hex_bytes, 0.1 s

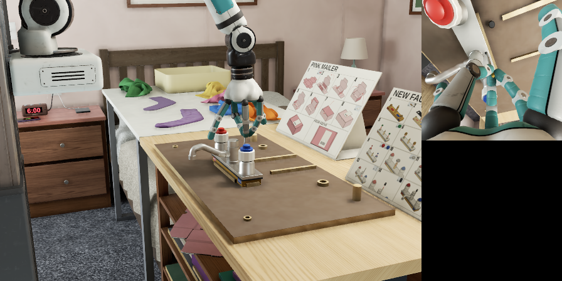R 89 324 1303, 5 100 1, 59 -2 -80, 3, tips 0 -7 146, 97 -32 140, 6 8 147, -6 8 147, -96 -31 142. Base. Camera 457, -1 26 97, 100 2 0

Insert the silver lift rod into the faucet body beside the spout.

7FF807817800800800FFF800800800800800800800800800800800800800800800800800800
